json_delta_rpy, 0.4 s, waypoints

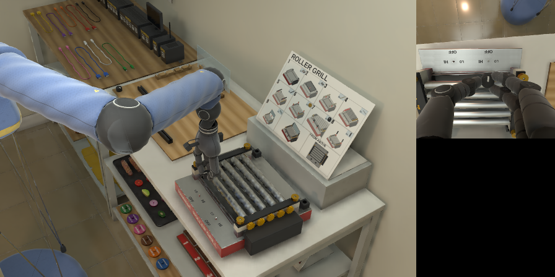R 590 -609 1051, 1 1 -100, 25 97 1, 16, tips 0 -19 176, 15 22 178, -15 19 177. Base. Camera -150 -1535 2160, 48 61 -63, 78 -62 0

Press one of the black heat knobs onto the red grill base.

{"arm": {"position": {"x": -34.0, "y": -97.4, "z": -37.8}, "rotation": {"roll": -0.4, "pitch": 0.3, "yaw": 4.7}, "grip": 0.01, "thumb": {"thumb_x": 0.0, "thumb_y": 19.4, "thumb_z": -8.8}, "index": {"index_x": 0.0, "index_y": -17.8, "index_z": -6.9}, "middle": {"middle_x": 0.0, "middle_y": -14.1, "middle_z": -5.6}}}
